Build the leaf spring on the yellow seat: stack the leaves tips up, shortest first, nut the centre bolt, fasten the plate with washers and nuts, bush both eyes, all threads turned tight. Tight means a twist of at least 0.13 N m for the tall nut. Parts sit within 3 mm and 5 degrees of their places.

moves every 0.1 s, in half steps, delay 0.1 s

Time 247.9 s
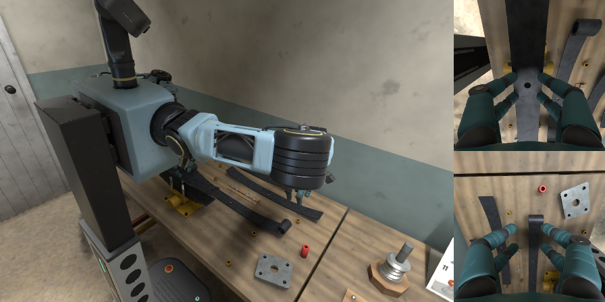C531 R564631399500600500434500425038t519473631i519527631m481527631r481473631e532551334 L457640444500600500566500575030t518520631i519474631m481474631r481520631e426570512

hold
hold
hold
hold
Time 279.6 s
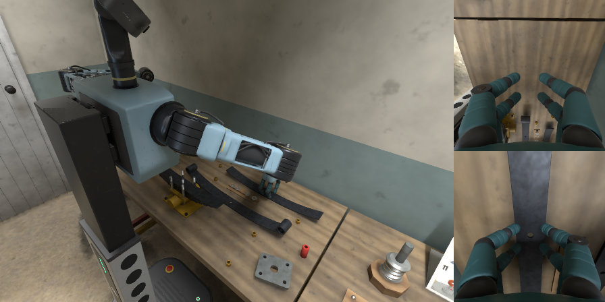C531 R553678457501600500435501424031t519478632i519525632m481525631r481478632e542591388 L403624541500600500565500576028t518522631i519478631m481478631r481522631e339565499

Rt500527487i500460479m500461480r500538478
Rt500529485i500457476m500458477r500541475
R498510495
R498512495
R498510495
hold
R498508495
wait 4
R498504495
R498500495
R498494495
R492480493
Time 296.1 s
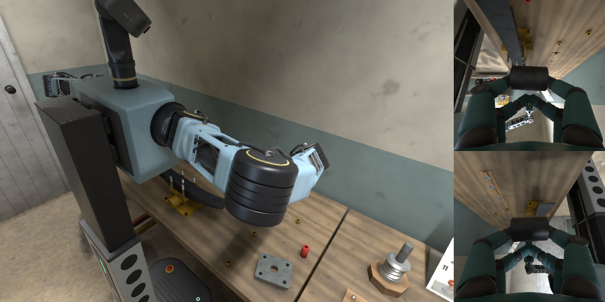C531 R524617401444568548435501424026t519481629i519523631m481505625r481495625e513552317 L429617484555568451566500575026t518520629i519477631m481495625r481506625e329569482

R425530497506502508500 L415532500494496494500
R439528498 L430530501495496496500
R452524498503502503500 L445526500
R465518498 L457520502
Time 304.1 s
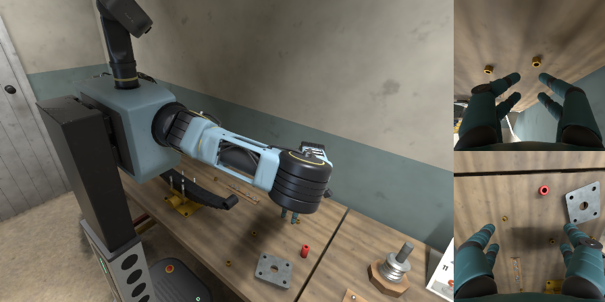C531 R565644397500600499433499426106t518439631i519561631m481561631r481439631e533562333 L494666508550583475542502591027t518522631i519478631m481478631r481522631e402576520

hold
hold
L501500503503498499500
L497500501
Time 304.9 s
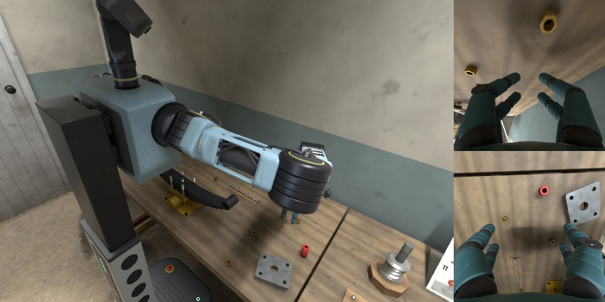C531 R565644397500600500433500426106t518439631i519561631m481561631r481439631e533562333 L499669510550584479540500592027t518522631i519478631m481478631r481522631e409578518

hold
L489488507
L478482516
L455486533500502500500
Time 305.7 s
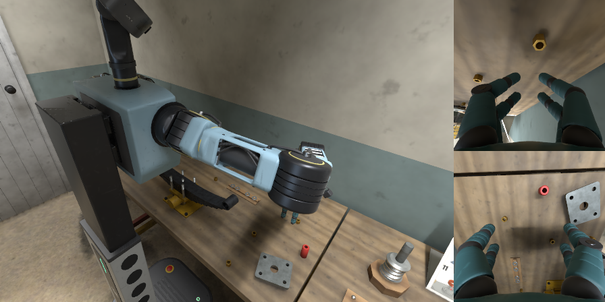C531 R565644397500600500433500426106t518439631i519561631m481561631r481439631e533562333 L490668517550584478541500591027t518522631i519478631m481478631r481522631e401578520

R498500499 L481504512499500502500
hold
hold
hold
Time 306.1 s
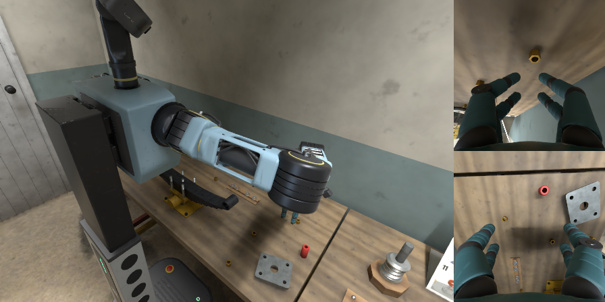C531 R565644397500600500433500426106t518439631i519561631m481561631r481439631e533562333 L487669520549584478541500591027t518522631i519478631m481478631r481522631e397579520

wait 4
L497500501500496500500t500498499i500503499m500504499r500497499
L497500503499488497500t500493498i500510497m500511497r500490497
L494498506499478497500t500497499i500504499m500505499r500495499
L493498508500468500500t500493498i500510497m500511497r500489497
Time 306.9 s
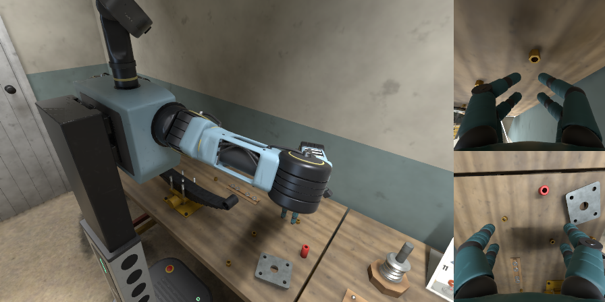C531 R565644397500600499433500426106t518439631i519561631m481561631r481439631e533562333 L487669520549584479539500592022t518520630i519481630m481481630r481520630e397579520

L492498510500462500500t500503502i500496502m500495502r500504502
L492500510500458500500e521456505
L492500510500456500500m500493502e522458503
L493500508500454500500t500502500e518470502
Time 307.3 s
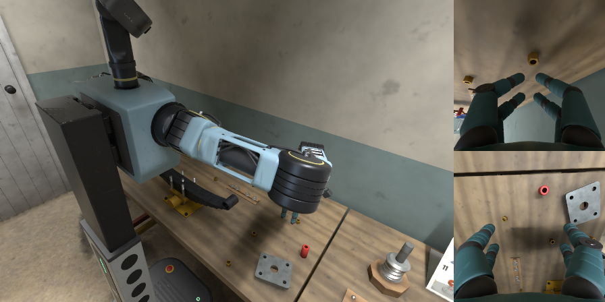C531 R565644397500600499433500426106t518439631i519561631m481561631r481439631e533562333 L486669522552584487524500597015t518517630i519485629m481486630r481515629e398574521

L494502506498456499500e496500501
L494504504498460499500e479522499
L495516507501472498500
L495530509501484498500
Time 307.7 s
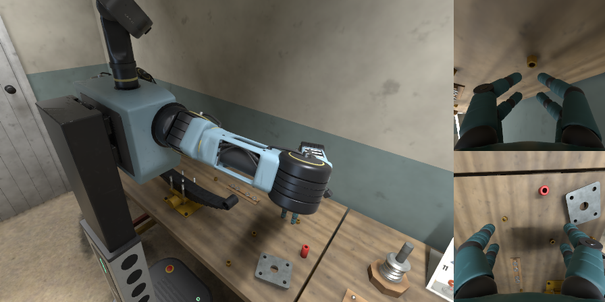C531 R565644397500600500433500426106t518439631i519561631m481561631r481439631e533563333 L485670523554584501497501600023t518520631i519481631m481480631r481520631e399572522

L495538507
L497536503t500495500i500505500m500505500r500495500
L497526501500498500500
L498512499500496500500i500505500m500505500r500495500
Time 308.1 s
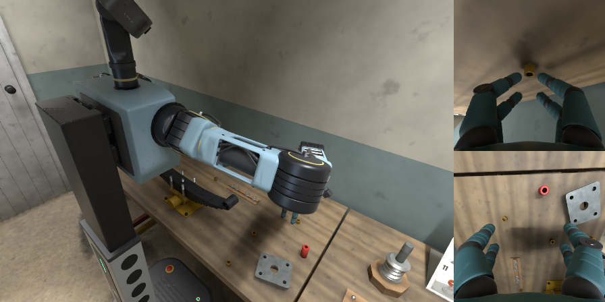C531 R565644397500600499433500426106t518439631i519561631m481561631r481439631e533563333 L485675525554584505490501600022t518520631i519481631m481481631r481520631e398577521

L497504501500498500500t500495500i500505500m500505500r500494500
Lt500496498i500507497m500507497r500493497
Lt500486493i500522489m500522489r500478489
Lt500477487i500535478m500532479r500468479
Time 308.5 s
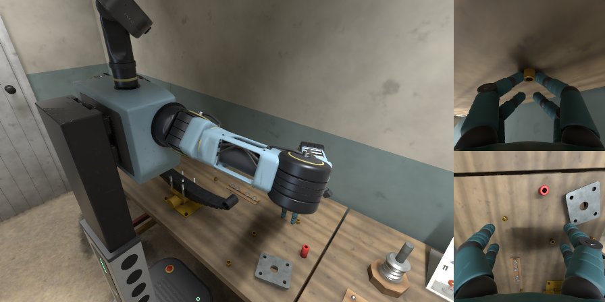C531 R565644397500600500433500426106t518439631i519561631m481561631r481439631e533562333 L485677525554584505489501599014t518515631i519485631m481486631r481514631e398579520

Lt500479490i500532481m500525484r500475484
Lt500486494i500523488m500514492r500486492
Lt500491497i500518492m500508496r500492496
hold
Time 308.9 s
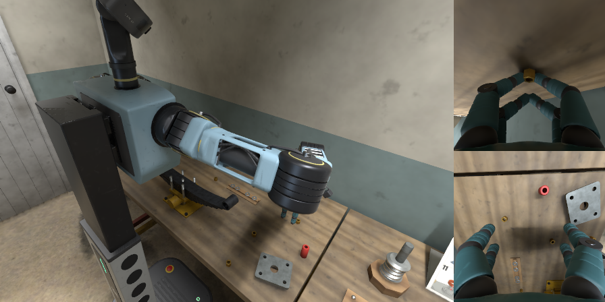C531 R565644397500600499433500426106t518439631i519561631m481561631r481439631e533563333 L485677525554584505489501599010t518513629i519486630m481495627r481505627e398579520

hold
Lt500489496
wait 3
L497498497
hold
hold
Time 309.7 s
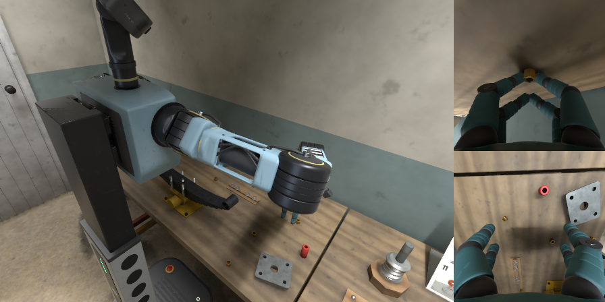C531 R565644397500600499433500426106t518439631i519561631m481561631r481439631e533563333 L485677525554584505489501599011t518514630i519486630m481494627r481506627e398579520

L498498499
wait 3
R498494499 L498496499e506492500
R498484499e501486503 L496484499e506480500
R498466499e501470503 L498466499e506464500
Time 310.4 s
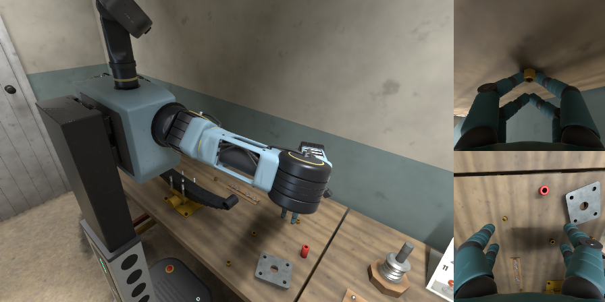C531 R565644397500600499433500426106t518439631i519561631m481561631r481439631e533562333 L485677525554584505489501599011t518514630i519486630m481494627r481506627e398578520

R496448499e500454500 L498448499e502448501
R496432499e498446499 L496432499e499438502
R496432499e500444500 L496434499e499438502
R498438499e502446501 L496438499e500442500
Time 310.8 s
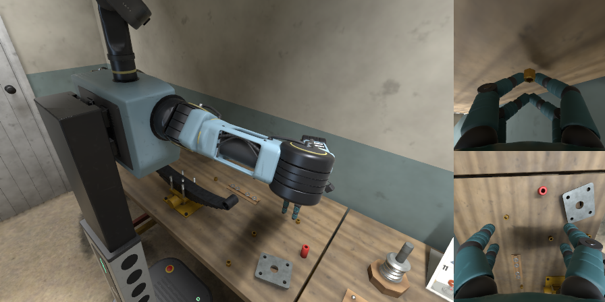C531 R565638397500600499433500426106t518439631i519561631m481561631r481439631e533556332 L485671525554584505489501599011t518514630i519486630m481494627r481506627e398572521

R496440499e501444503 L499442497500502500500e503442499
R497440501e501442503 L498440499e503440499
R497438501e501440503 L499438497e504438499
R498444499e503442503 L496442499e504442499
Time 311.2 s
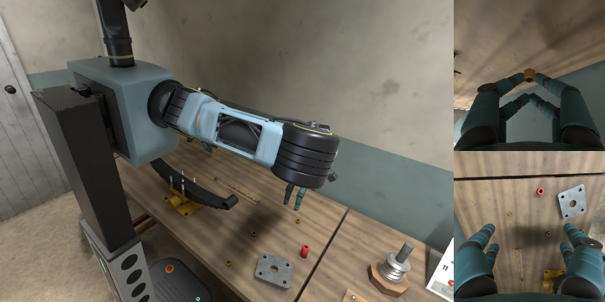C531 R565627397500600500433500426106t518439631i519561631m481561631r481439631e533547332 L485660525554584505490501599011t518514630i519486630m481494627r481506627e398562521

R498454499e504446506 L496454499e507450498
R496470499 L496472499e507468498
Le507484498
L498496499
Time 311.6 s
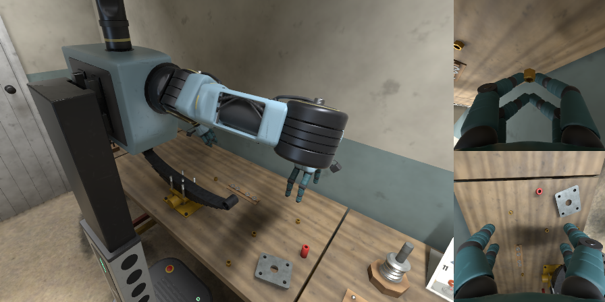C531 R565619397500600499433500426106t518439631i519561631m481561631r481439631e533538333 L485652525554584505490501599011t518514630i519486630m481494627r481506627e399554520

hold
R498498499
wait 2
R494508492500494500500 L496494494500506500500
R489520483500488500500 L494488485500514500500
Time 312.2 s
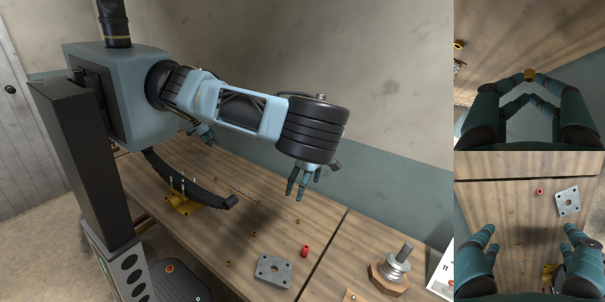C531 R565619397500600500433500426106t518439631i519561631m481561631r481439631e533537333 L485652525554584505490501599011t518514630i519486630m481494627r481506627e399553520

R479546463500480500500 L487480459500526500500e488488504
R468572445500476500500 L479474427500534500500e471490505
R459592429500476500500 L470470397500538500500e461500503
R453602420502476501500 L465470374501540498500t500487494i500522489m500513493r500487493e463500502
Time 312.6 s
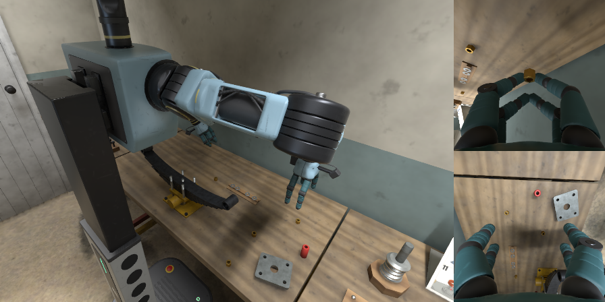C531 R563625393500600499440499420106t518439631i519561631m481561631r481439631e532536331 L484650520554584499501501600011t518514630i519486630m481494627r481506627e397551521

R450606417502478501500 L463472362501538498500t500484493i500526486m500516491r500483491
R451608415501478498500 L462476358500538500500t500482491i500529483m500520488r500480488
R451608415501478498500 L462478358500536500500t500480490i500533480m500523485r500477485e482510498
R451608415501478498500 L462480360500534500500t500477488i500536476m500526482r500474482e491512497
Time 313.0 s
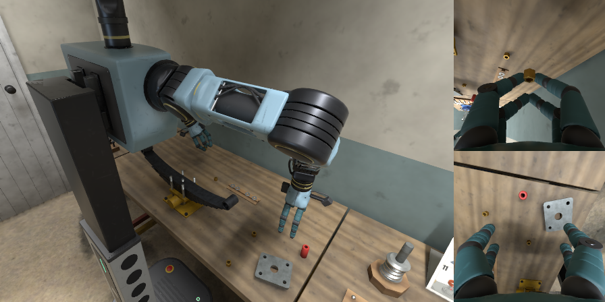C531 R557640382499600500449500414106t518439631i519561631m481561631r481439631e531535330 L479645502553584490519500598011t518514630i519486630m481495627r481505627e390552521

R450604417500478500500 L458482358498534499500t500476487i500537474m500527480r500473480e495516496
R451598422500480500500 L458484358498534499500e504520495
R460582433500484500500 L457486360498534499500e510524495
R467562448500488500500 L457490367500532500500t500479489i500534477m500524483r500476483e519526494
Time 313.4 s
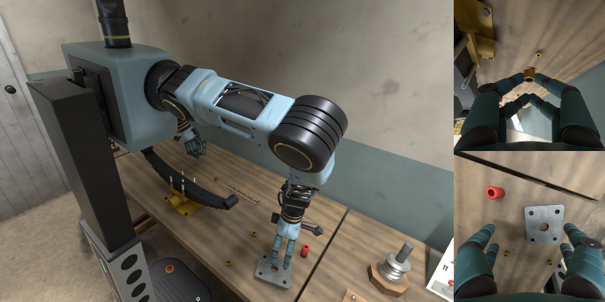C531 R548660367500600500461500408106t518439631i519561631m481561631r481439631e532539331 L472642477550584479539499592010t518513629i519487630m481495627r481505627e389554520

R479536469500492500500 L458492377500530500500t500483492i500529483m500519488r500481488e518534489
R488516485 L461496391500528500500t500488496i500522489m500512494r500488494e511542487
L465498405498524499500t500491497i500518492m500508496r500492496
L469502419498520499500
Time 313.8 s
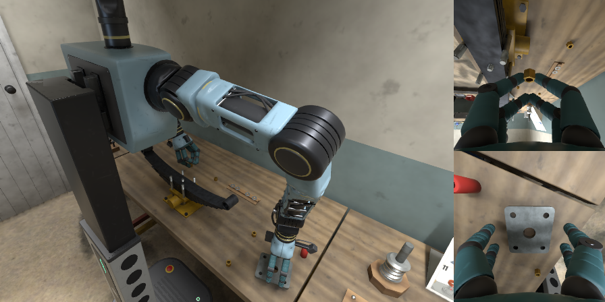C531 R545668361499600500466500406106t518439631i519561631m481561631r481439631e533543332 L466641456545584471554499584010t518514630i519487630m481495627r481505627e391560519

L472502433498516499500t500489496r500491495
L478504446500514500500
L482502460500510500500
L486502472500508500500
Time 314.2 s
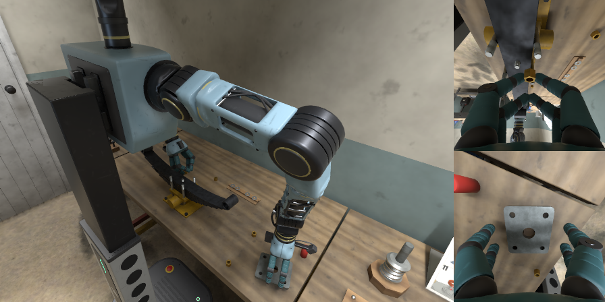C531 R544668361499600500467500406106t518439631i519561631m481561631r481439631e533543332 L462641445543584467562499578011t518514630i519487630m481494627r481506628e393566517

L489502482
L492502487500504500500
L493500491
hold
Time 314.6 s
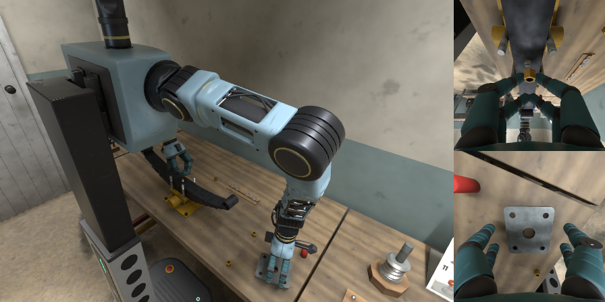C531 R545668361499600500467500406106t518439631i519561631m481561631r481439631e533543332 L460642441541584465565499576011t518514630i519487630m481494627r481506628e394568516

hold
hold
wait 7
L497508501
L497516501
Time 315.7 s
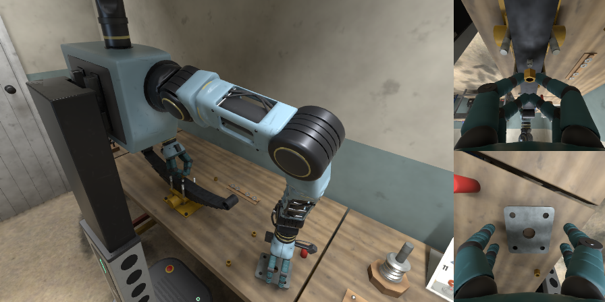C531 R545668361499600500467500406106t518439631i519561631m481561631r481439631e533543332 L460642440541584465566499575011t518514630i519487630m481494627r481506628e394568516

L497520501
L496518499
L496514499e494512494
L496512499500502500500e493510495
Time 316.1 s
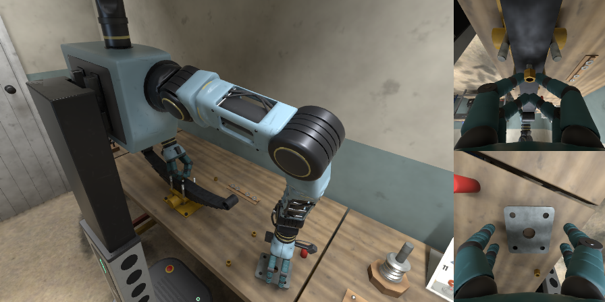C531 R545668361499600500467500406106t518439631i519561631m481561631r481439631e533543332 L460645440541584465566500575011t518514630i519487630m481494628r481506628e394569515

L496508501500512500500e504496501
L496504499500524500500e523480508
L496500499499534502500t500488495i500520490m500511494r500489494
L496500499499538502500t500489496i500518492m500509496r500491496
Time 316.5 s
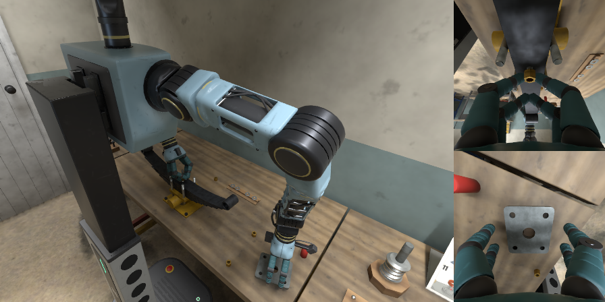C531 R545668361499600500467500406106t518439631i519561631m481561631r481439631e533543332 L460646440539584463570500572011t518514630i519487630m481494627r481506628e394569515

L496500501500540500500t500488495i500520490m500511494r500489494e547462512
L496500501500538500500t500489496i500518492m500509496r500491496e537468509
L496500501500528500500t500487494i500522489m500513493r500487493
Lt500484493i500526486m500517490r500483490
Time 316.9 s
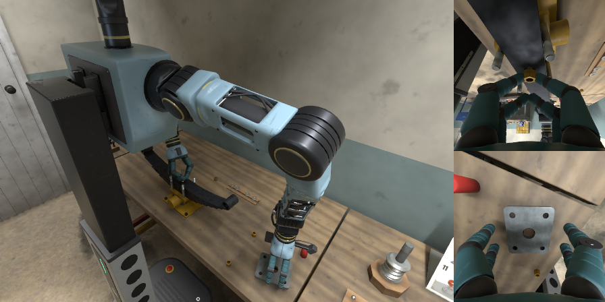C531 R545668361499600500467500406106t518439631i519561631m481561631r481439631e533543332 L459646439529584454584500554011t518514630i519487630m481494628r481506628e401563517

Lt500485493i500524487m500515491r500485491
Lt500484493i500526486m500516490r500483490
Lt500482492i500529483m500520488r500480488
Lt500479490i500532480m500523485r500477485
Lt500489495i500518491m500512493r500488493
Lt500501500i500499500m500499500r500501500
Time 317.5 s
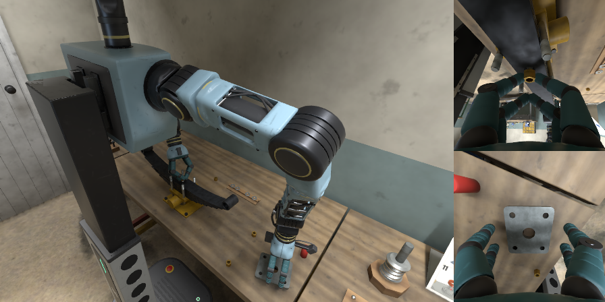C531 R545668361499600500467500406106t518439631i519561631m481561631r481439631e533543332 L459646439526584453587500550010t518514630i519487630m481495627r481505628e403562517

Lt500503500i500498500m500497500r500502500
L497498501t500504500i500496500m500496500r500504500
L497496501501492498500
L498496499501480498500t500501500
L498496499500470500500m500498501r500503501
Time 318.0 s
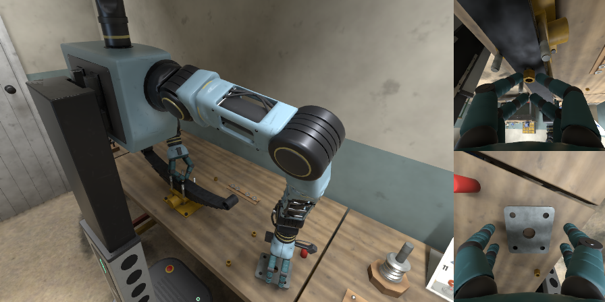C531 R545668361499600500467500406106t518439631i519561631m481561631r481439631e533543332 L459646440527584453586500550018t518517630i519483631m481491627r481509628e402562517

L499498502500464500500t500500501i500499500m500494502r500506502
L499498502500462500500t500501501m500492503r500508503
L499500502501460498500t500502501m500492503
L496500499501466498500t500500501m500495502
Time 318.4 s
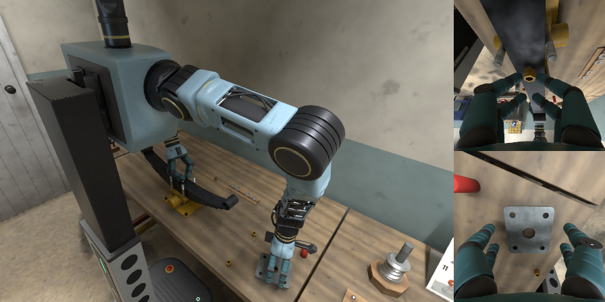C531 R545668361499600500467500406106t518439631i519561631m481561631r481439631e533543332 L460645440533584458578500563019t518518630i519482631m481488628r481512629e395568516

L490500492
L491500484e491518490
L495500477r500501500e507514492
L498500470t500499499e516516491
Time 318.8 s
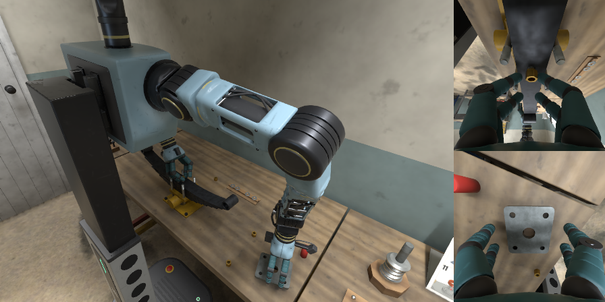C531 R545668361499600500467500406106t518439631i519561631m481561631r481439631e533543332 L459646440540584465566500575022t518519632i519481631m481482631r481517631e390573513

L495500465
L510500484t500496498
L538498526t500495498
R496498499 L544498549t500494498
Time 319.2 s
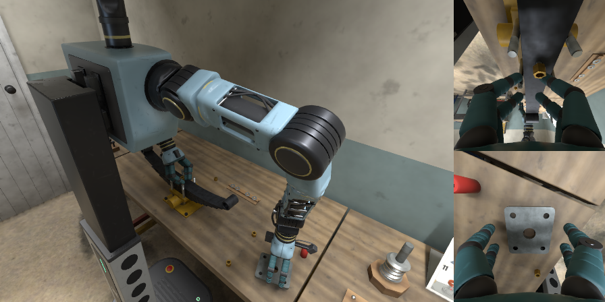C531 R545668361499600500467500406106t518439631i519561631m481561631r481439631e533543332 L460646436541584465566500575025t518523632i519481631m481482631r481518631e392575511

L525498545t500498499e511472517
L494500523t500500501
L473500510t500502501i500502500
L469500510500500500500
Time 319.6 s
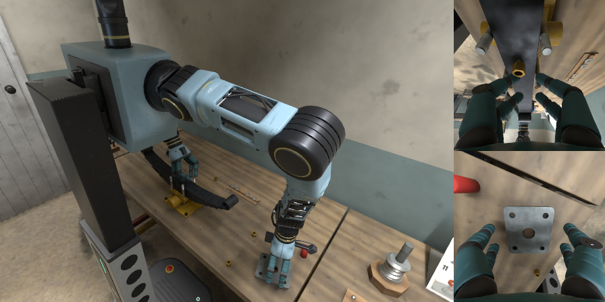C531 R545668361499600500467500406106t518439631i519561631m481561631r481439631e533543332 L465645441541584464566500575023t518517630i519478631m481482631r481518631e394572514

L473500518i500506499
L483500526i500507499
L491500531i500508498
L483502513i500510498
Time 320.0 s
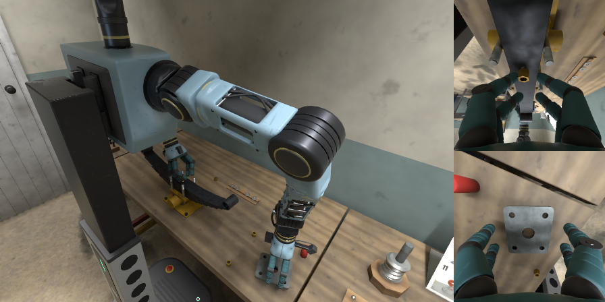C531 R544668360499600500467500406106t518439631i519561631m481561631r481439631e533543332 L461645443541584464566500575026t518519631i519476632m481482631r481518631e390570514

L460502475i500512497e477512492
L457500453i500513497
L474500459i500507498
L499498478i500498500
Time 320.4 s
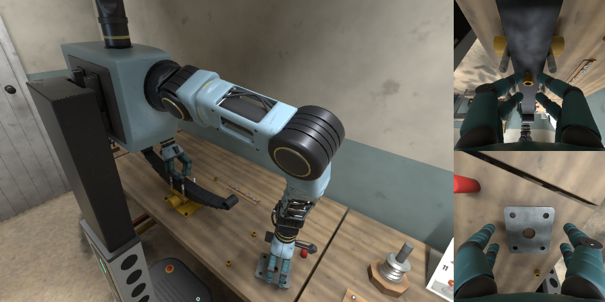C531 R545668361499600500467500406106t518439631i519561631m481561631r481439631e533543332 L457646442540584464566500575018t518519631i519485630m481482631r481518631e387571514

L515498488i500495501
L520500484t500496499
L519500477t500495499
L510500470
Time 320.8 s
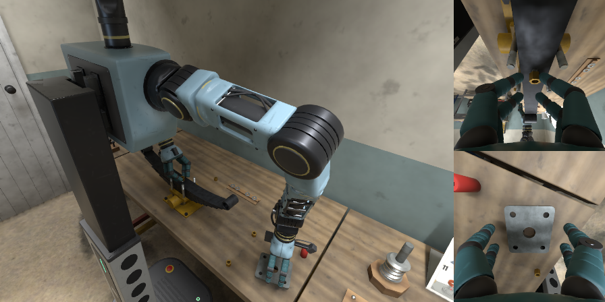C531 R544668361499600500467500406106t518439631i519561631m481561631r481439631e533543332 L458646440541584465566500575022t519522632i519483631m481482631r481518631e389573513

L502500463t500494499
L512498483t500493498
L538500526t500492498e530482510
L544498551e528466518
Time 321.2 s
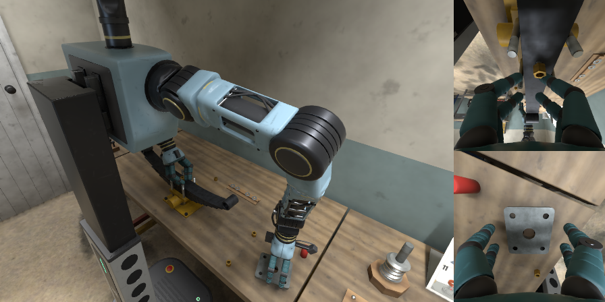C531 R545668361499600500467500406106t518439631i519561631m481561631r481439631e533543332 L460646436541584465566500575023t519522632i519482631m481482631r481518631e392576511

L523500544t500498500e511472517
L494498523t500502501e490484509
L475500510t500504501
L471500511
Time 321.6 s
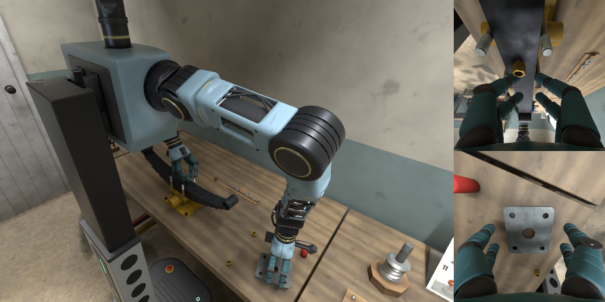C531 R545668361499600500467500406106t518439631i519561631m481561631r481439631e533543332 L465646441540584464566500575019t519515630i519479632m481482631r481518631e394572513

L473500518i500505499
L481500525
L491500533i500508498
L483502513
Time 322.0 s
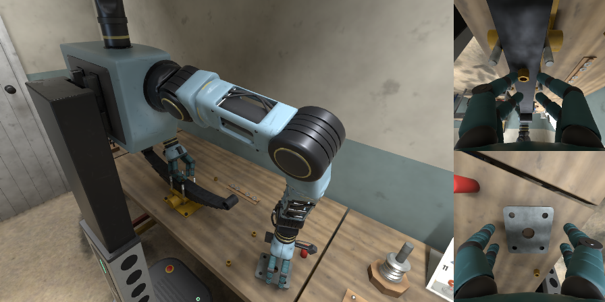C531 R544668360499600500467500406106t518439631i519561631m481561631r481439631e533543332 L461646443541584464566500575026t519519631i519476632m481482631r481518631e390570514

L460502475i500511497e475514491
L457500453i500512497e480526485
L474498459i500506498e494522487
L499498478i500499500e511512493
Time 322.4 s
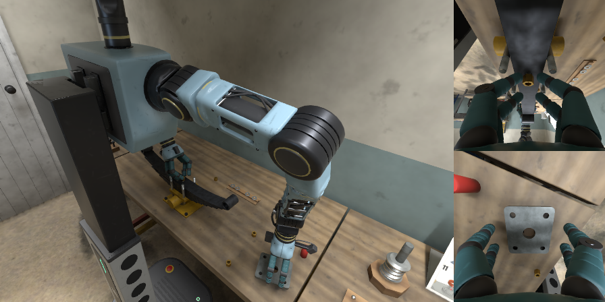C531 R545668361499600500467500406106t518439631i519561631m481561631r481439631e533543332 L457646442540584464566500575018t519519631i519484630m481482631r481518631e387571514

L515498488i500496501
L522500484t499496499
L521500476
L514500467t499495499
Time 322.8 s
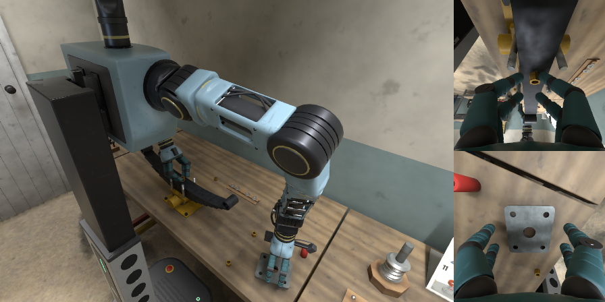C531 R544668361500600500467500406106t518439631i519561631m481561631r481439631e533543332 L457646440541584465566500575022t519522631i519483630m481482631r481518631e388573513

L503498461t499494499
L512498483
L537500528t500493499e528482510
L543500553e525468519
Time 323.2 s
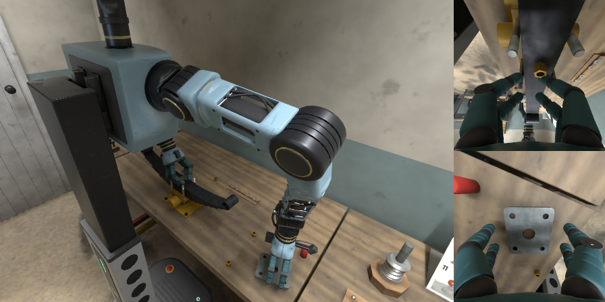C531 R545668360499600500467500406106t518439631i519561631m481561631r481439631e533543332 L460646435540584464566500575021t518520631i519482631m481482631r481518631e392576511

L525500545t501499500e511472517
L495500521t501502500
L476500509t500503500i500501500
L469500510
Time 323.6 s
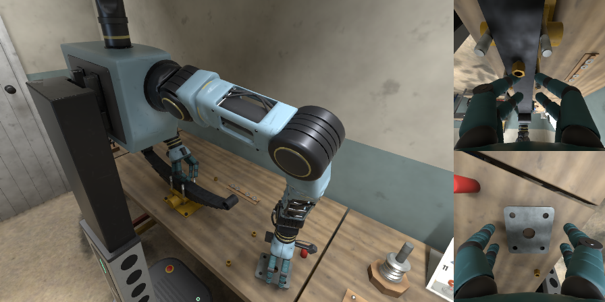C531 R545668361499600500467500406106t518439631i519561631m481561631r481439631e533543332 L465646441540584464566501575021t519516631i519478632m481482631r481518631e394572513

L473500518i500504499
L480500527i500506498
L491500533i500508498
L483500513i500510498
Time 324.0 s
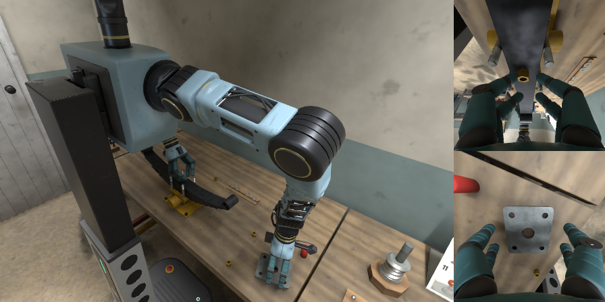C531 R544668360499600500467500406106t518439631i519561631m481561631r481439631e533543332 L461646443541584464566500575026t518518631i519476632m481482631r481518631e390571514

L460500474i500512497e477512492
L456500451i500512497e480526485
L474500459i500506498e494522487
L499498478i500498500e511512493
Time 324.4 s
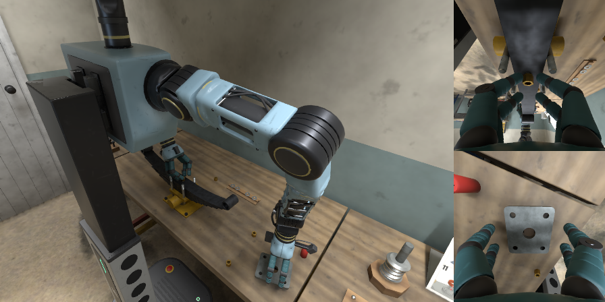C531 R545668361499600500467500406106t518439631i519561631m481561631r481439631e533543332 L458646443540584464566500575019t518518631i519483631m481482631r481518631e387571514

L515498488t500498500i500496501
L519500488t500496500
L517500489
Lt500495499
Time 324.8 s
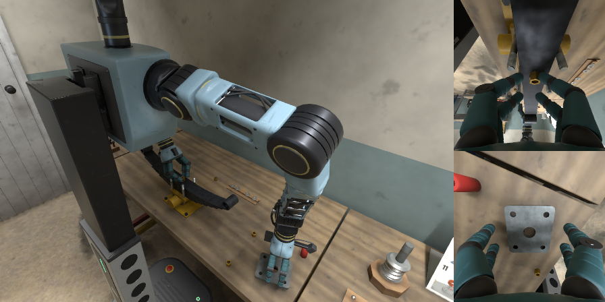C531 R544668361500600500467500406106t518439631i519561631m481561631r481439631e533543332 L457646440541584465566500575022t519522632i519483630m481482631r481518631e388573513

Lt500495499
Lt500494499
hold
L496498494
